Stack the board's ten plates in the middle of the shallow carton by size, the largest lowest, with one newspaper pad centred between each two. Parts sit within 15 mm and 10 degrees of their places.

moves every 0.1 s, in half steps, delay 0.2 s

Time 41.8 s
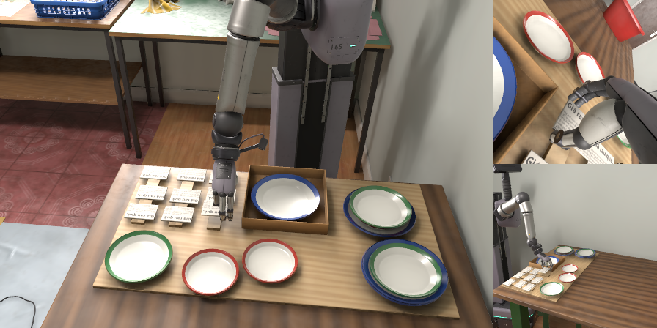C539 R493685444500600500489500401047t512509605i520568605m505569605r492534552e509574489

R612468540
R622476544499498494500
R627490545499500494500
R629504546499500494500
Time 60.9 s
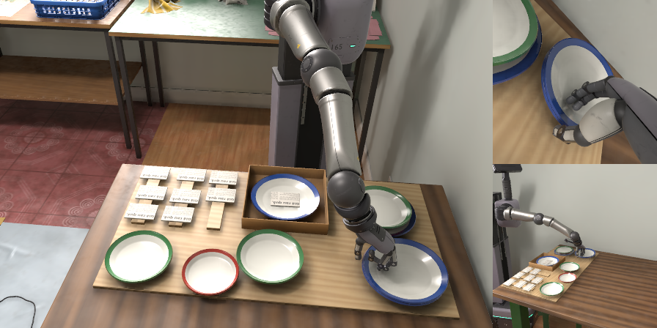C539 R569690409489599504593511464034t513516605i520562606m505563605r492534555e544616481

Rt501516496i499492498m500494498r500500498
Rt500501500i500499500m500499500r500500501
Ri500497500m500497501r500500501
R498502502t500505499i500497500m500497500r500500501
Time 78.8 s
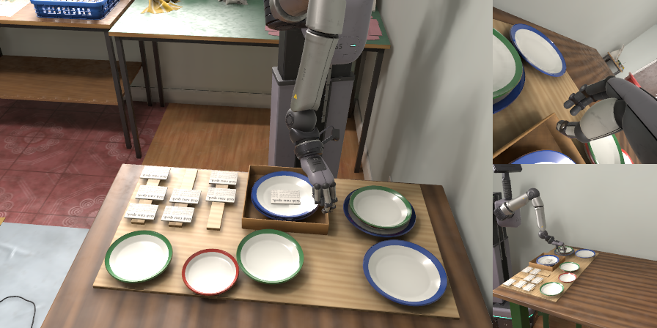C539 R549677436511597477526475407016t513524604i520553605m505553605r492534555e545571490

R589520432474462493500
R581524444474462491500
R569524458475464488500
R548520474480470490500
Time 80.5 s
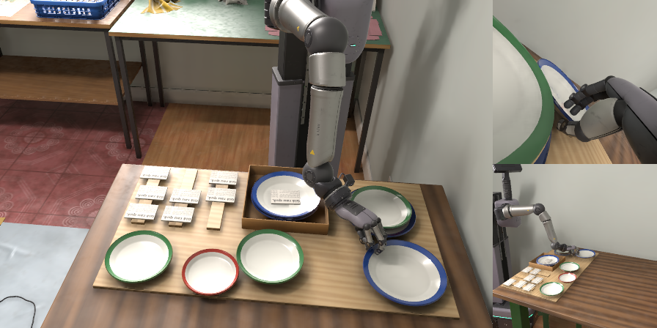C539 R573691418531587461554450432016t512525605i520554605m505554605r492534556e545598481

R510504490t500506500i500495500m500495500
Rt500506500i500495500m500495500
Rt500500499i500494500m500495500
Rt501510496i499495498m500496498r500500499
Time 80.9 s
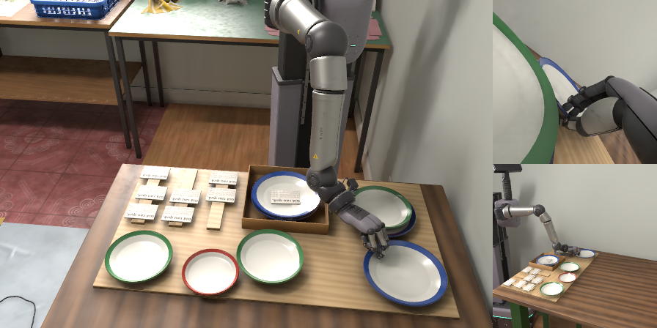C539 R575692416531587461554450432004t512531605i520548606m505548605r492534556e546601481

Rt502520491i498492496m499492495r500500497
Rt503528487i497489494m499490493
Rt503525488
Rm499488494r500500498
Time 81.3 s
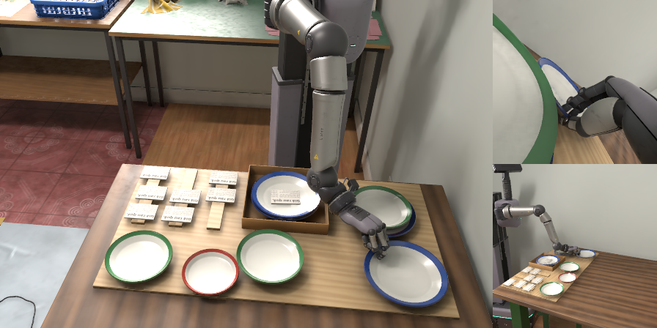C539 R575692415531586461554450432001t512533604i520546605m505547605r492534554e546601481

Rt503523489r500500498
Rr500500498
hold
Rm501488493r500500498
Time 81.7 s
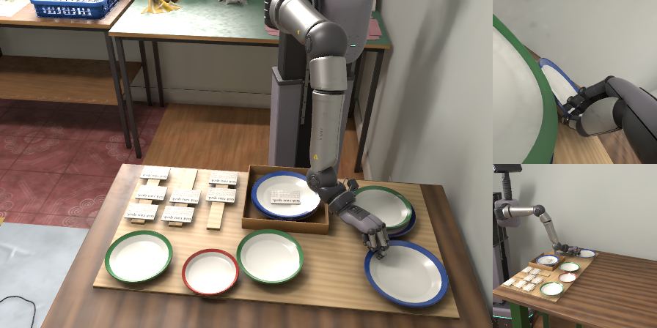C539 R575692415532586460554449433001t512534604i520546605m503547605r492534551e546601481

R500500500498500498500
R498494502490500492500
R500484502483500487500r500501498
R500476500478500482500
R504466497475500478500
R504460497469500475500
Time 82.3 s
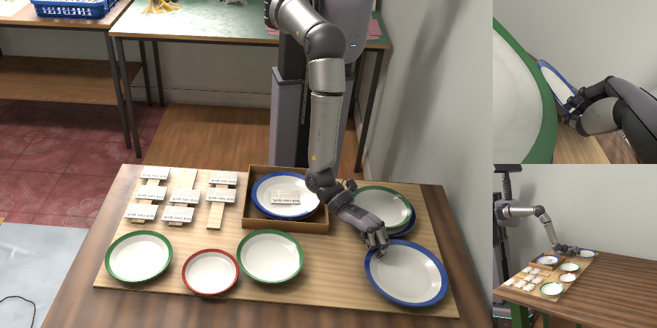C539 R575690415535583456552444435000t512534604i520546605m503547604r492534549e545602480

R507452493464500472500t503521490i497488494r500501499
R510446488462500471500
R510442490466500472500
R504440497473500477500t502519491i497487494m501489494
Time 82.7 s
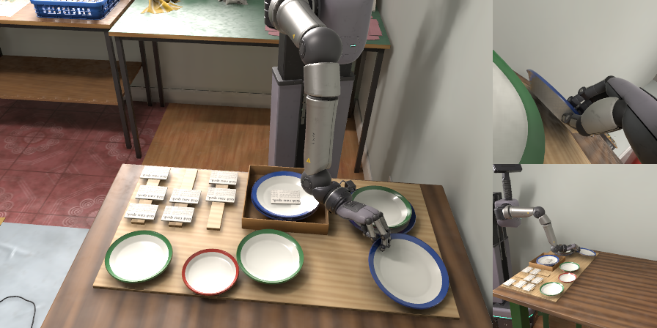C539 R576684414545569443543428446000t512536603i520546605m503546604r492535548e542604480

R490442512481500485500
R473450528
R453460550t503517492m501487493
R432464570
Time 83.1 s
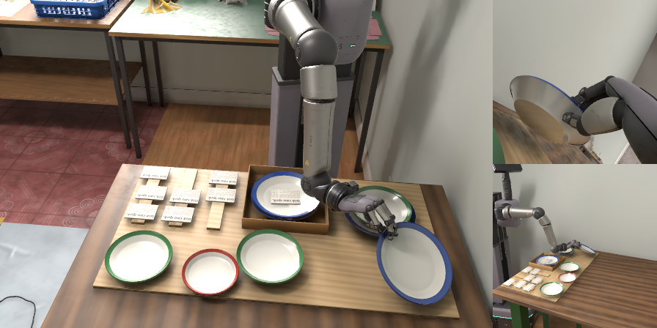C539 R576673413553552433532415459000t512537603i518547605m503547605r492536547e540604479

R417466585500498498500
R408470595e468456504
R405476598
R403482598e452474503
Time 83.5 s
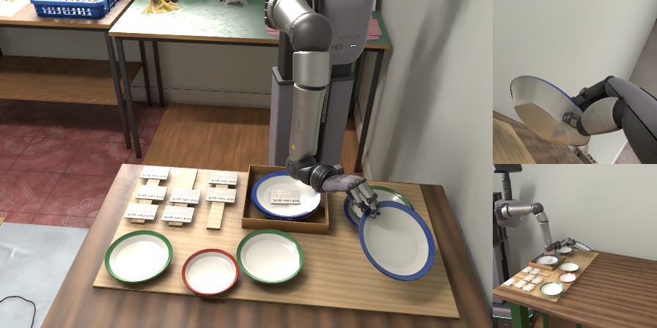C539 R567666423554550432532414461000t512537603i518547605m503547605r492536547e536594480

R401488599e417482504
R401492601t502516493i499485494m501487492e388488509
R401496601e369494517
R403500600e363500527
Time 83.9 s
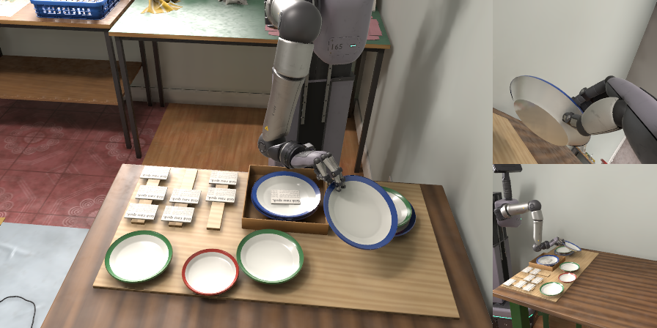C539 R551663439554551433532414461000t512537603i518547605m503547605r492536547e528589480

R403504600e357508540
R404510602e357514552
R412516592e376520555
R429522577e398526552
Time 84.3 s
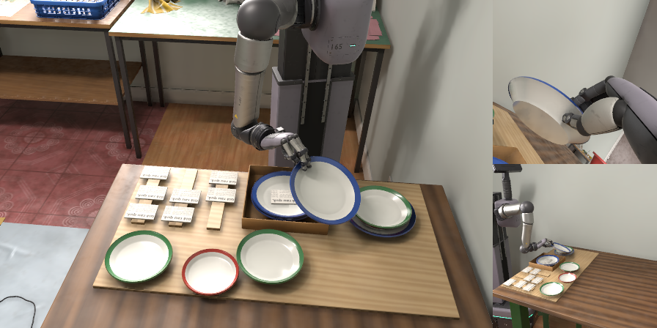C539 R534662455554550432531414461000t511536603i518546605m503546605r492536547e507588484

R453522554e430524540
Re460514524
hold
hold
